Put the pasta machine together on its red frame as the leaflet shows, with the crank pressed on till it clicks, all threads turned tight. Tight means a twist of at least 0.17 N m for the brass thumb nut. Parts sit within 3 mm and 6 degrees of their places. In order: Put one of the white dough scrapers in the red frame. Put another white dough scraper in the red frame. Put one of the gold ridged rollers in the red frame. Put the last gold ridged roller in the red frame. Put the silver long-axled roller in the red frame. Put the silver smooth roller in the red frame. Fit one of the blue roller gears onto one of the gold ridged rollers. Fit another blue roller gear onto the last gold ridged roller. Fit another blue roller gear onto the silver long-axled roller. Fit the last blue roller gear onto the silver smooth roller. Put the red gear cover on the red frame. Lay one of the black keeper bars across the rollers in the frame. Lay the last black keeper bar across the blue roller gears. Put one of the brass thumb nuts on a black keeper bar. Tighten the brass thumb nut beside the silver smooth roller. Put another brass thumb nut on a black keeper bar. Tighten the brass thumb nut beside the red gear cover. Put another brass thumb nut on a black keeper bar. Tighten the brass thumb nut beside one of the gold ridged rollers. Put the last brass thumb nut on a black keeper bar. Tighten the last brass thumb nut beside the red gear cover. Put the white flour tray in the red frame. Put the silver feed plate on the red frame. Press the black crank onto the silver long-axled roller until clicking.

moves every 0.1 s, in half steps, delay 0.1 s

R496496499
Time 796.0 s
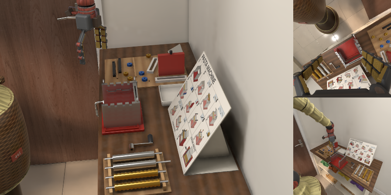C531 R441677624499600500539501592132e357550595

B501504500
B502513500
B504526500
B506538500
R503500507 B507548500
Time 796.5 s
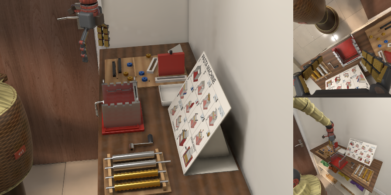C531 R445676630499600500539500592132e360550600

B508554500
B508557500
B508555500
B508550499
B507542499
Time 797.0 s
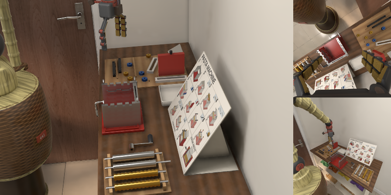C531 R460677655499600499539501592132e375550623

B505531500
B502518500
hold
hold
hold
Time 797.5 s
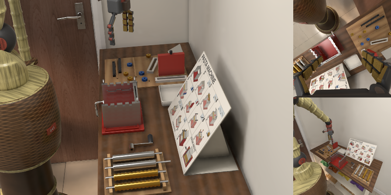C531 R466677663499600500539501592132e381550634

hold
hold
hold
hold
hold
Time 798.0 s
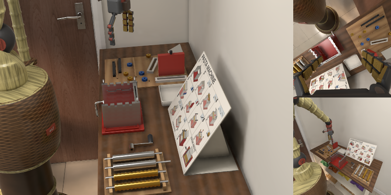C531 R466677664499600499539501592132e382550635

R517512514500496500460
R542530532500490500460
R565548549500484500460
R573554557500482498500
R573556559500482498460
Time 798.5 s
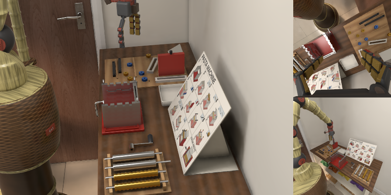C531 R473683669498600499533501594129e392554639

R573554557503482497460
R574552556503482497460
R574554556503482497460
R575554558501482496460
R575556558501482496460
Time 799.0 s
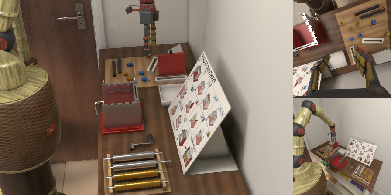C531 R495700686498600499516501599082e414568650

R575556558503482497460
R574560554502482498460
R570566542503480497461
R561574530501480496500
R536572506501484496500
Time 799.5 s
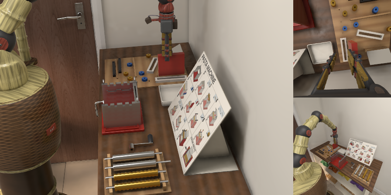C531 R515717700499600499499501600036e432588661

R513560487503490497500
R500536484503494497500
R496518491
R496506499
hold
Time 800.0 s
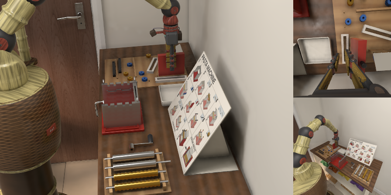C531 R518729698500600500492500600020e438598662

hold
hold
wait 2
R497494497
R495492497
hold
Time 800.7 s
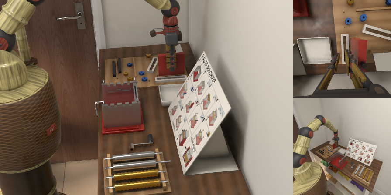C531 R518729698500600500492500600020e439598662

R496494499
hold
hold
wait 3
R496516499
R496538499
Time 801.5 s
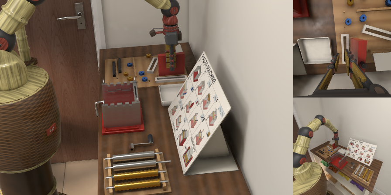C531 R518729698500600500492500600020e438597662

R494550499
R498544500
R496536499
R496528499
R498516500
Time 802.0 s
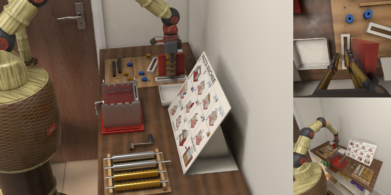C531 R517740698499600500492500600020e441604664

R496510499
hold
R497498497
hold
hold
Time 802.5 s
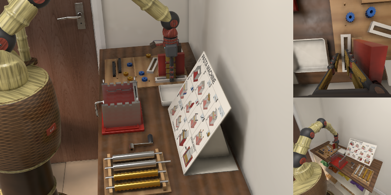C531 R517744698500600500492500600020e442606664

R499496496
R498496491
R497496485
R499494479
R499494479
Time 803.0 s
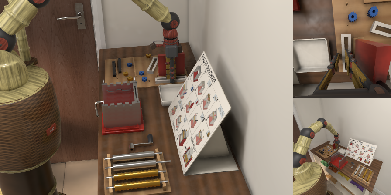C531 R517744697500600500492500600020e442606663

R500496482
R498494489
R497490497
R497482503
R497478505
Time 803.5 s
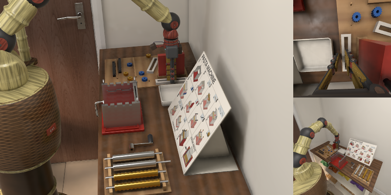C531 R518743693500600500492500600020e442605661

R496474509
R495476513
R496480516
R497486514
R496492509
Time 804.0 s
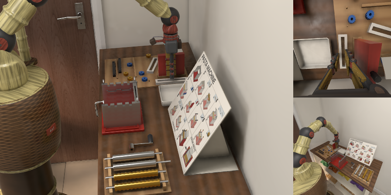C531 R517738697500600500492500600020e441602662

hold
hold
hold
R498496498
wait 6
R496496499500500500520
hold
hold
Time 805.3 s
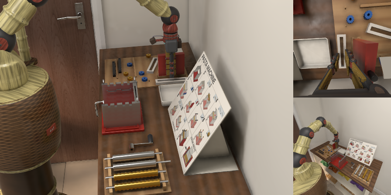C531 R517738697500600500492500600020e441602663

hold
hold
hold
hold
hold
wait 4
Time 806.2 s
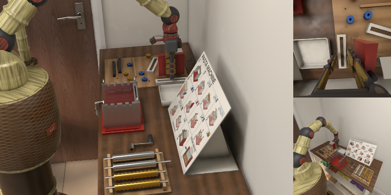C531 R517738697500600500492500600040e441602663

R498506500
R498524500
R496532499
R498524500502498500500
R498510500
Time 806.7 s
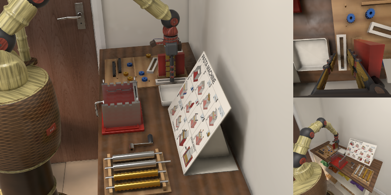C531 R517742697499600500492500600040e442605664

R497500497
hold
hold
hold
R498496500500500500485
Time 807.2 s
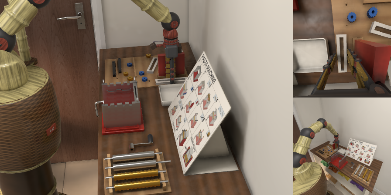C531 R517744697499600501492499600040e443606663

hold
hold
hold
hold
hold
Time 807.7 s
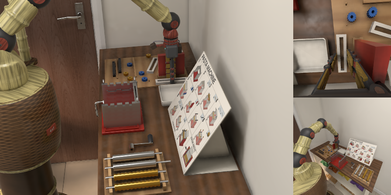C531 R517744698499600501492499600034e443606664

hold
hold
hold
hold
R497482497
R495458497500502500500
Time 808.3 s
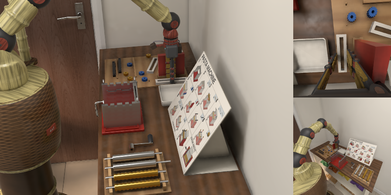C531 R517744697499600501492499600033e443606664

R481436483500510498500
R460432460500522498500
R440434439502530498500
R432438429502534498500
R430440427500538498500
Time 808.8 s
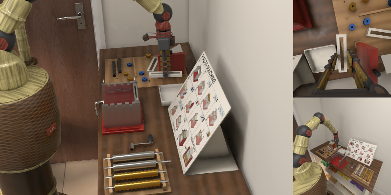C531 R509729689502600502508498600033e435592658

R430442429500538500500
R431442431500538500500
R432442429500538500500
R430442429500538498500
R430442429502538498500
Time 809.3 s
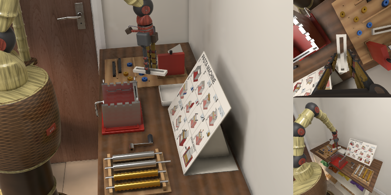C531 R492715671505600502541496591033e418572646

R428440428502538498500
R430440427500536500500
R430442429500536500500
R432442429500538500500
R432442429500538498500
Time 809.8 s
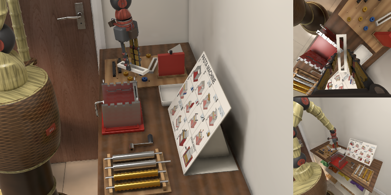C531 R474700652508600503568492573033e397558635

R430444429500538498500
R433454432500540498500
R440466437500540500500
R451490446500540500500
R460516458500538498500
